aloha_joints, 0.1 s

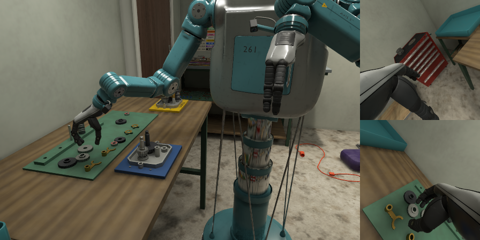R joints 12 26 9 92 -8 -86 59, 429 -520 90, 0 -1 -100, 34 -94 1, 42, tips 15 18 124, 24 75 125, 6 75 125. L joints 63 18 -54 115 31 -111 63, 468 66 316, 0 0 -100, -100 0 0, 96, tips 15 12 123, 21 -106 124, 4 -106 125. Torso joints 419. Base. Camera 1014 95 471, -85 -38 -37, -40 91 -2
[1.103, 0.322, -0.948, 2.004, 0.550, -1.939, 1.101, 1.00, 0.015, 0.012, 0.123, 0.021, -0.106, 0.124, 0.004, -0.106, 0.125, 0.207, 0.454, 0.164, 1.611, -0.143, -1.506, 1.030, 0.44, 0.015, 0.018, 0.124, 0.024, 0.075, 0.125, 0.006, 0.075, 0.125, 0.419, 0.000, 0.000, 0.000]

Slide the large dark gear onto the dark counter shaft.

[1.102, 0.322, -0.948, 2.004, 0.550, -1.938, 1.101, 1.00, 0.015, 0.012, 0.123, 0.021, -0.106, 0.124, 0.004, -0.106, 0.125, 0.316, 0.505, 0.151, 1.365, -0.116, -1.358, 1.021, 0.44, 0.015, 0.018, 0.124, 0.024, 0.075, 0.125, 0.006, 0.075, 0.125, 0.420, 0.000, 0.000, 0.000]
